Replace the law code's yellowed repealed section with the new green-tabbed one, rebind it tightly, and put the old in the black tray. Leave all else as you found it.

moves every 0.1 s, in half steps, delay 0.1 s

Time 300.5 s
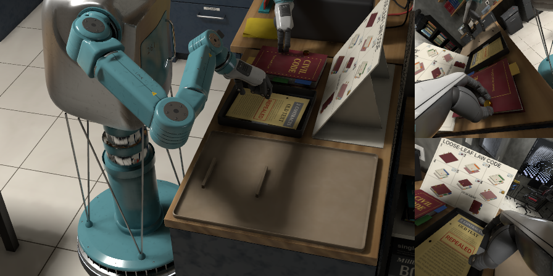C539 R516760616512594531594500465036t515511624i515582626m506543574e466725541 L542774700499600501492499600013t515467624i524438626m506438625e492704768

L501500498497608500500t501489496i499506498m499505497
L501498498500614500500t501488496m499505497
L503498497500614500500m500504498
L501498496500614500500t500489497m500504499e566504422
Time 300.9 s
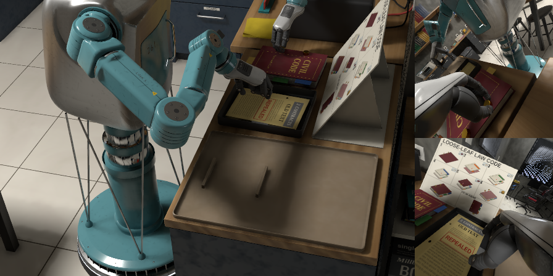C539 R516761616512594531594500465036t515511624i515582626m506543574e466725541 L543775700500600500564500577010t516465623i524439625m506440624e505706758

L500498497500614500500i499506498
L500498497500614500500
L500498497502614501500e537496437
L500498497503614500500
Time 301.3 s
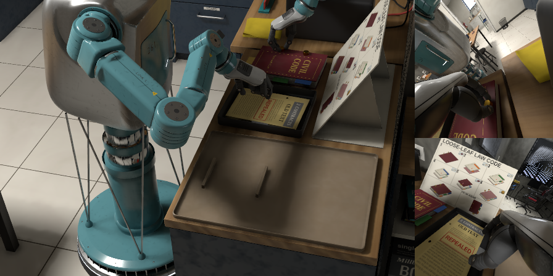C539 R516761616512594531594500465036t515511624i515582626m506543574e466725541 L543775700499600499600501504010t516465624i524440625m506440624e516708742

L498498499501616498500
L500498500501574498500t499494498i499503499m500502499
L500498500501484498500t500499500i500501500m500501500e500494500
L500500503501416498500t500501500i500499500m500499500
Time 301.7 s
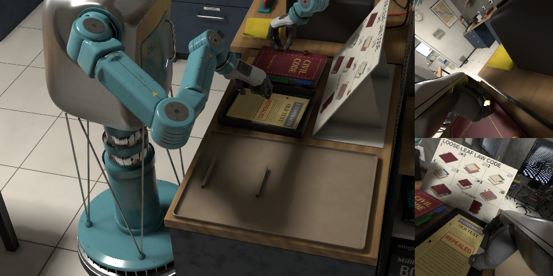C539 R516761616512594531594500465036t515511624i515582626m506543574e466726541 L543775699499600500585500447011t516465624i524439625m506440624e520707735

L500500503500390500500t500502500i500499500m500498500
L499500502502388501500i500499500
L500500500502388501500i500499500e465498560
L499500502500386500500m500501500
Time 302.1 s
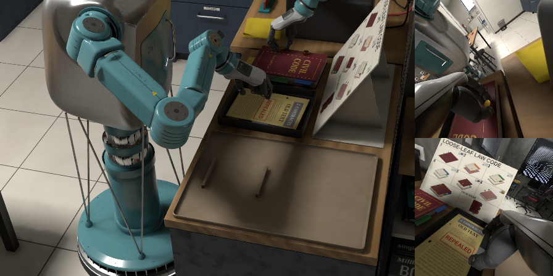C539 R516761616512594531594500465036t515511624i515582626m506543574e466725541 L543774700499600500597501523015t516468624i524438625m506438625e516708742

L500498503501386498500i500501500m500501500
L499498502501388498500i500501500
L497500500498388499500e428484573
L499500502498388499500
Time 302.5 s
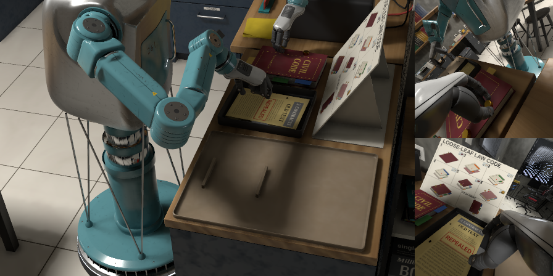C539 R516761616512594531594500465036t515511624i515582626m506543574e466726541 L543774700499600501548499588014t516468624i524438625m506439625e505707757

L499500502498392499500t500496499i499502500m500501500
L497500500500410497500t500490498i499504499m500503499
L498498499498450499500t501487496i499506498m500505498
L500498497498484499500i499506498
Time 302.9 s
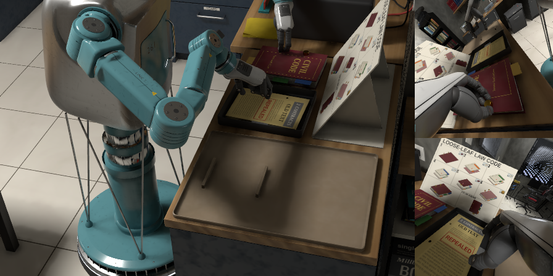C539 R516761616512594531594500465036t515511624i515582626m506543574e466725541 L542774700499600501480499598011t515465624i524439625m506440624e491703769

L500500497t502491498
Lm500503499
L500500497500514500500t502489497m500504499
L501500498500550500500t503487496i499506499
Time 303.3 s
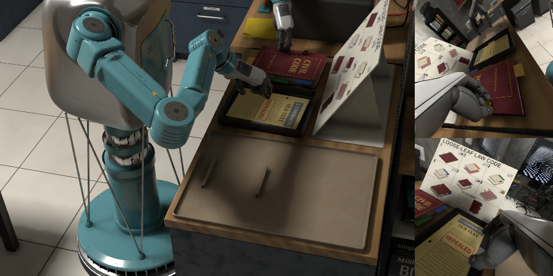C539 R516761616512594531594500465036t515511624i515582626m506543574e466725541 L542774700500600500478500597010t515465624i524440625m506440624e490703770

L501500498500586500500i499506498
L501500498499606502500i499508498m500505498e572510446
L500500497499614502500t500488496
L500500497499616502500t500489496i499507498
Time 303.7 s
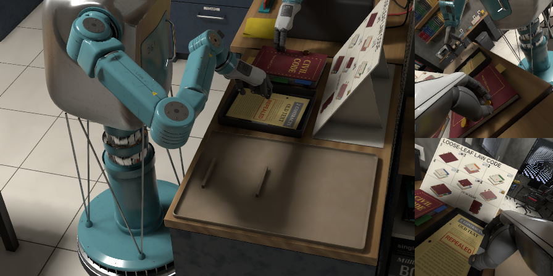C539 R516761616512594531594500465036t515511624i515582626m506543574e466725541 L543774700500600500539500592010t516465624i524439625m506441624e499705763

L500500497499616502500t500490497i498506498m500503499
L500500497500616500500t500491497e561504421
L500500497500614500500i499505498
L498500499500614500500m500502499
